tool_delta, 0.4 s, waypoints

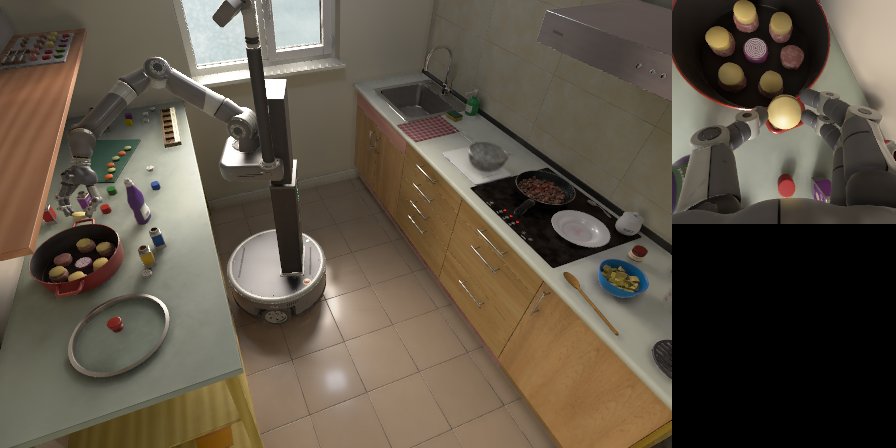R -983 993 1128, -12 82 -56, -99 -7 10, 44, tips 0 -34 176, 30 29 177, 0 34 178, -30 100 174. Base. Camera 1122, 0 68 73, 100 0 0

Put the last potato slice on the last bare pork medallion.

R613520595523496473485t500504499i500501500m500496499r500500500 B500500500
